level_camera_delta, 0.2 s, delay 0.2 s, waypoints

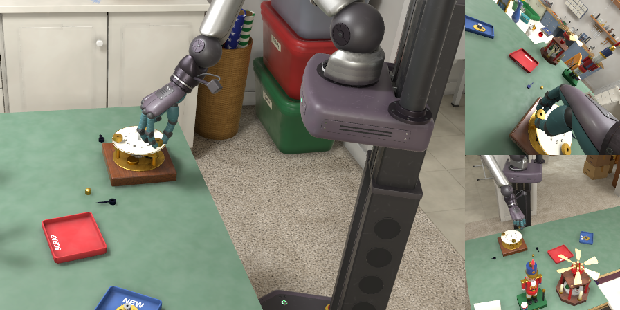R -83 858 1383, 0 100 -1, -86 0 -51, 14, tips 14 33 125, 24 61 125, 5 62 126, -10 43 56, -22 42 51. Base. Camera 977, 6 54 84, 99 -11 0

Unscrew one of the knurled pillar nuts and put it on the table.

R506509483500583500486t502520494i499493498m500489495r500500500l500500500 B499500500
